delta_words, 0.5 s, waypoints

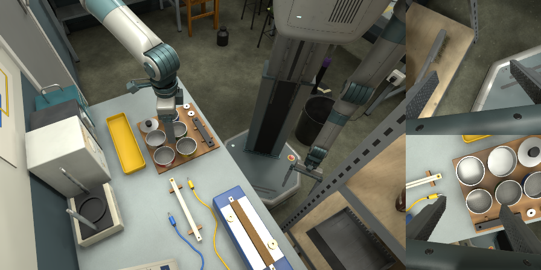R -111 616 466, -2 100 0, -4 -1 100, 95. L 486 1208 480, -23 88 -41, -88 -1 47, 128. Base. Camera 1667, -1 82 57, 100 2 0

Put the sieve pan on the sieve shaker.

R left 86 down 96 away 61 cw 25 tipleft 1 L right 1 tipaway 0 B500500500
